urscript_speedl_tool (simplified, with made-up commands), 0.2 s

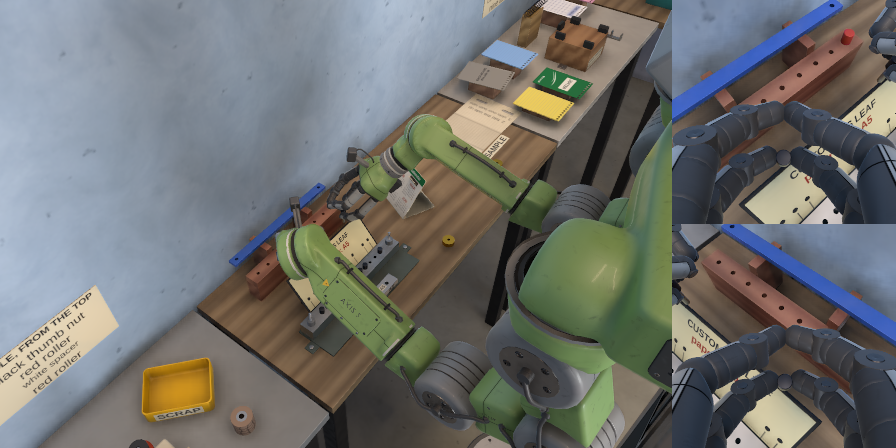R -39 921 889, -71 71 -2, -3 -1 100, 0, tips 18 -5 146, 18 8 146, -18 12 148, -18 -12 147. L -118 920 793, -13 71 70, 99 1 17, 0, tips 18 6 146, 18 -7 146, -18 -12 147, -18 12 147. Base. Camera 1078, -4 74 67, 100 5 0

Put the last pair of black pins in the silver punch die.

right: speedl(in_tool([-0.126, -0.086, -0.039, 0.51, -0.01, -0.47]), a=5)
right: rq_move(255)
right: set_thumb([0.000, 0.000, 0.000])
right: set_index([0.000, 0.000, 0.000])
right: set_middle([0.000, 0.000, 0.000])
right: set_ring([0.000, 0.000, 0.000])
left: speedl(in_tool([-0.118, 0.100, -0.025, -0.52, -0.02, 0.46]), a=5)
left: rq_move(255)
left: set_thumb([0.000, 0.000, 0.000])
left: set_index([0.000, 0.000, 0.000])
left: set_middle([0.000, 0.000, 0.000])
left: set_ring([0.000, 0.000, 0.000])
set_base([0.000, 0.000, 0.00])
